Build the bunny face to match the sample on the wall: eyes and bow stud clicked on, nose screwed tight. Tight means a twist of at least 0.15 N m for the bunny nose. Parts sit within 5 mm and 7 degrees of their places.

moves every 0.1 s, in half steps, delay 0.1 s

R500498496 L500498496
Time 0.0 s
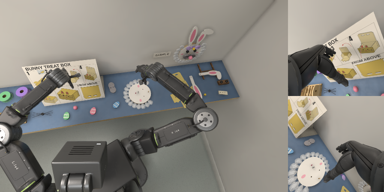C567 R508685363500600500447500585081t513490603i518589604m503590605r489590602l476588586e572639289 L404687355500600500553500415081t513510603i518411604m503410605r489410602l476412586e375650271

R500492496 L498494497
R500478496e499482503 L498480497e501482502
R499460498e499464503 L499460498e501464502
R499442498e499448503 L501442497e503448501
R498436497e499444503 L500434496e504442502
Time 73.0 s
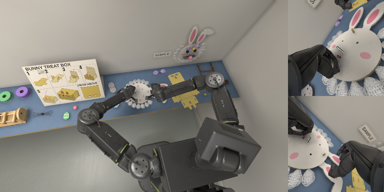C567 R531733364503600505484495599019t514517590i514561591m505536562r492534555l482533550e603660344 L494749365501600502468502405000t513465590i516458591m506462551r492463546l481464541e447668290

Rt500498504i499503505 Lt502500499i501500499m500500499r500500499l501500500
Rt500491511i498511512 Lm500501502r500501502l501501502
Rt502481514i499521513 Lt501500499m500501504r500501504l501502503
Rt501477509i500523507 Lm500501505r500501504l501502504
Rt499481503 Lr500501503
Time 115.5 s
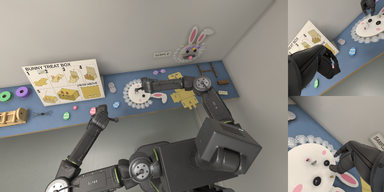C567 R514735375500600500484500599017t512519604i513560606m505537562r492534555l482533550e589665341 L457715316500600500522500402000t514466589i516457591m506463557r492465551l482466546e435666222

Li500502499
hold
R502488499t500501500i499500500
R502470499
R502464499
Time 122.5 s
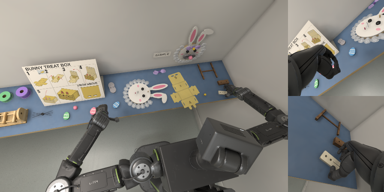C567 R676749376500600500506500600028t513512590i513567592m505537562r492534555l482533550e685666290 L457715316500600500522500402000t514466589i516457591m506463557r492465551l482466546e435667222

R499524498
R499516498
hold
hold
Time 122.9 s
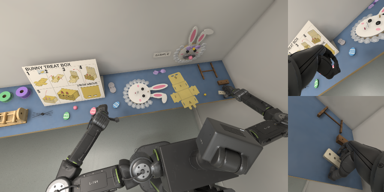C567 R675753376500600500506500600028t513512590i513567591m505537562r492534555l482533550e684666292 L457715316500600500522500402000t514466589i516457591m506463557r492465551l482466546e435667222

hold
hold
Rt501504500i501495500
hold
R499500498
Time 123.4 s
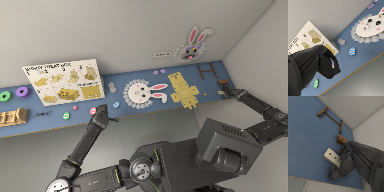C567 R675754376500600500506500600026t513513590i513566591m505537562r492534555l482533550e684667292 L457715316500600500522500402000t514466589i516457591m506463557r492465551l482466546e435667222

Rt500503500i500495500
hold
Ri500496501
Rt500502500i500496501
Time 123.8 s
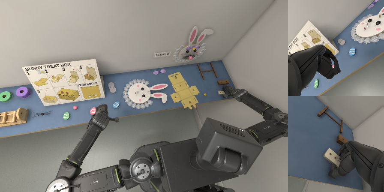C567 R675754376500600500506500600019t513517590i514560591m505537562r492534555l482533550e684667292 L457715316500600500522500402000t514466589i516457591m506463557r492465551l482466546e435667222

Rt501502500i501496501
R501500497t501504500i501495500
Rt500501500i500499500
Rt500504499i500496498m500500499r500500499l501500499
Rt500507498i501493497m500500497r500500497l501500498
Rt500508498
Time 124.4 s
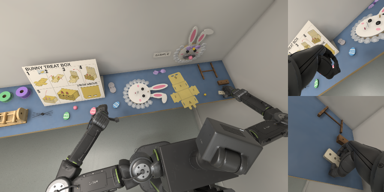C567 R675754376500600500506500600015t514519590i514557591m505537561r492534554l482533549e684667292 L457715316500600500522500402000t514466589i516457591m506463557r492465551l482466546e435667222

Rt500509497i501491497m500500497l500500498
Rm500500497r500500498l500500498
Rr500500498
Rm500500497r500500498l501500498
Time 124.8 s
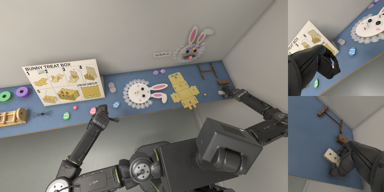C567 R675754376500600500506500600015t514520591i514557591m505537557r492533551l482533546e684667292 L457715316500600500522500402000t514466589i516457591m506463557r492465551l482466546e435667222

hold
Rm500500498r500500498l500501498
R501490497m500500498r500500498
R501472497
R500448493
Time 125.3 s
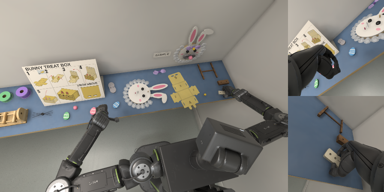C567 R675752376500600500506500600015t514520591i514558592m505537554r492533549l482534544e684666292 L457715316500600500522500402000t514466589i516457591m506463557r492465551l482466546e435667222

R503424482i502490496m500501499r499501499l500501499
R504408469
R507400458
R508404453
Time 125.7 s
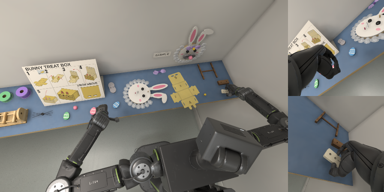C567 R676740372500600500506500600015t514520591i515558592m505538553r491534548l482535543e687665282 L457715316500600500522500402000t514466589i516457591m506463557r492465551l482466546e435667222

R509412454r500501499
R506434464
R504458476
hold
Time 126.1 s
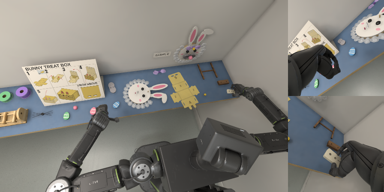C567 R677729367500600500506500600015t514520591i515558592m505538553r491535547l482535543e688665272 L457715316500600500522500402000t514466589i516457591m506463557r492465551l482466546e435667222

hold
hold
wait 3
R496500498
hold
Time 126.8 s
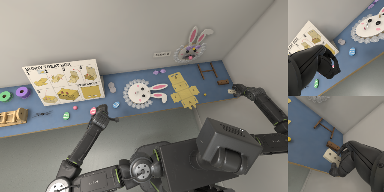C567 R678728366500600500506500600015t514520591i515558592m505538553r491535547l482535543e688665271 L457715316500600500522500402000t514466589i516457591m506463557r492465551l482466546e435667222

hold
hold
hold
B502503504
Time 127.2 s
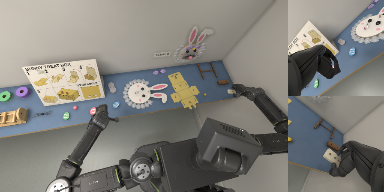C567 R677728366500600500506500600015t514520591i515558592m505538553r491535547l482535543e688665271 L457715316500600500522500402000t514466589i516457591m506463557r492465551l482466546e435667222

B509512516
B517525533
B525537548
R486494504 B530545559
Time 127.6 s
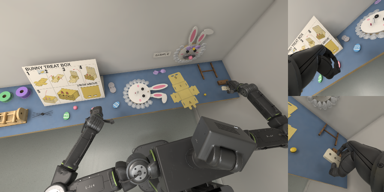C567 R663728376499600500500500600015t514520591i515558592m505538553r491535547l482535543e681665279 L446714311499600500528501404000t514466589i516457591m506463557r492465551l482466546e430667218

B532549564
Li501501500 B531548563
B528543556
B522533544
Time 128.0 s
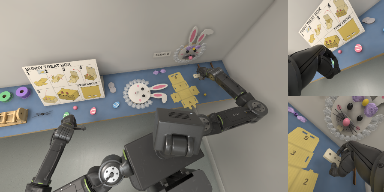C567 R606728401500600500480500598015t514520591i515558592m505538553r491535547l482535543e642665312 L407716295500600500546500411000t514466589i517457591m506463557r492465551l482466546e411667199

B514521528
Li500502499
hold
hold
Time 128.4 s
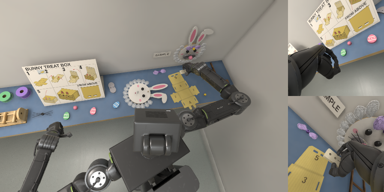C567 R593728405500600500475500597015t514520591i515558592m505538553r491535547l482535543e633665318 L399715289500600500551500414000t514466589i517457591m506463557r492465551l482466546e407667193

hold
hold
hold
hold
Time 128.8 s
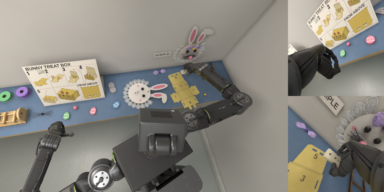C567 R593728405500600500475500597015t514520591i515558592m505538553r491535547l482535543e633665318 L399715290500600500551500414000t514466589i517457591m506463557r492465551l482466546e407667194

hold
hold
hold
hold
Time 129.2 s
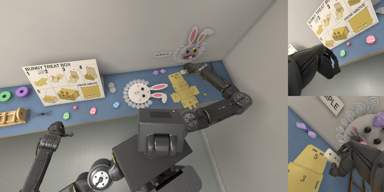C567 R593728405500600500475500597015t514520591i515558592m505538553r491535547l482535543e633665318 L399715290500600500551500414000t514466589i517457591m506463557r492465551l482466546e407667194

R487498494500488500500
R474500488500476500500
R461502482500464500500
R454502479500458500500
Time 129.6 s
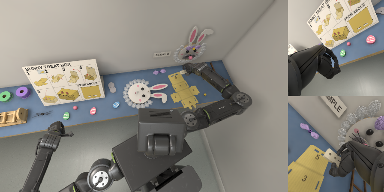C567 R591728404500600500468500595015t514520591i515558592m505538553r491535547l482535543e633665318 L399715290500600500551500414000t514466589i517457591m506463557r492465551l482466546e407667194

R449502478501452502500
R446502477501450502500
R443502477501450502500
R445502475500450500500
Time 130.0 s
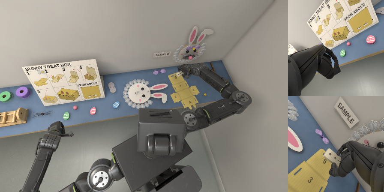C567 R583729401500600500446500584015t514520591i515558592m505538553r491535547l482535543e632665319 L399715290500600500551500414000t514466589i517457591m506463557r492465551l482466546e407667194

R445504475500450500500
R445504475500450500500t501508497r500501500
R446504477501448502500
R446502477499448503500
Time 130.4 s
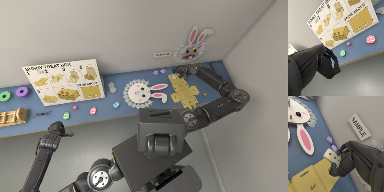C567 R575729397500600500425500567015t514520591i515558592m505538553r492535547l482535543e631665322 L399715290500600500551500414000t514466589i517457591m506463557r492465551l482466546e407667194

R446502477499448503500
R445502475498450501500
R445502475500450500500
R445502475500450500500
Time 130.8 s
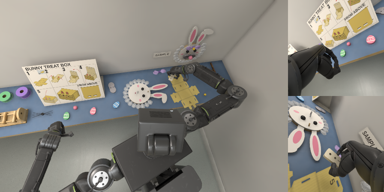C567 R565730393500600500409500540015t514520591i515557592m505538553r492536547l482535543e628665328 L399715290500600500551500414000t514466589i517457591m506463557r492465551l482466546e407667194

R445502475500450500500
R446504477500450500500
R446504477500450500500
R445502475498448501500
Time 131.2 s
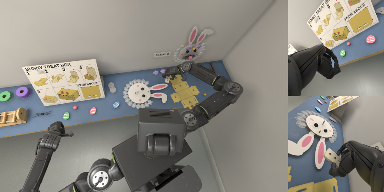C567 R558731390500600500402500518015t514520591i515557592m505538553r492536547l482535543e625664333 L399715290500600500551500414000t514466589i517457591m506463557r492465551l482466546e407667194

R443502477498448501500
R445502475499450503500
R445504475501450502500
R445504475500450500500e460496549
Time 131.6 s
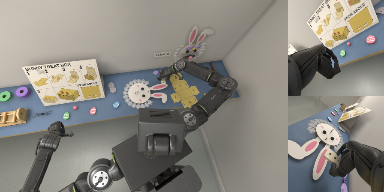C567 R549731387500600500400499490015t514520591i515557592m505538553r492536547l482535543e620664340 L399715290500600500551500414000t514466589i517457591m506463557r492465551l482466546e407667194

R446502477500450500500e456494551
R446502477498450501500e450492552
R446502477498450501500
R446502477500450500500
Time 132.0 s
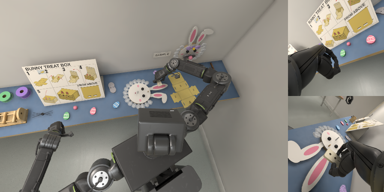C567 R539732382499600499408499461015t514520591i515557592m505538553r492536547l482535543e612664349 L399715290500600500551500414000t514466589i517457591m506463557r492465551l482466546e407667194

R446502477500450500500
R445504475500450500500
R445504475500450500500
R445504475500450500500
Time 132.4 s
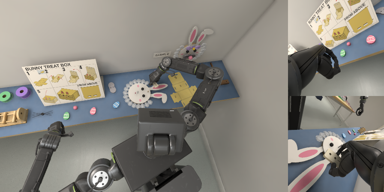C567 R532733379500600499420499440015t514520591i515557592m505538553r492536547l482535543e605664354 L399715290500600500551500414000t514466589i517457591m506463557r492465551l482466546e407667194

R445504475500448500500
R446502477500448500500
R446502477498450501500 Lt500498500
R446502477498450501500e425498535
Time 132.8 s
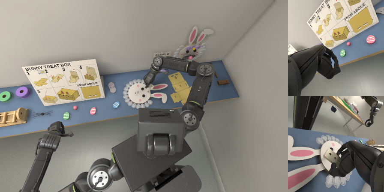C567 R522733375500600499442499418015t514520591i515557592m505538553r492536547l482535543e593665361 L399715290500600500551500414000t514466589i517457591m506463557r492465551l482466546e407667194

R445502475501450502500e423500531 Le499500503
R446502477501450502500e419500529
R445502475500450500500e417496526
R445504475500450500500e409490524 Le498496501
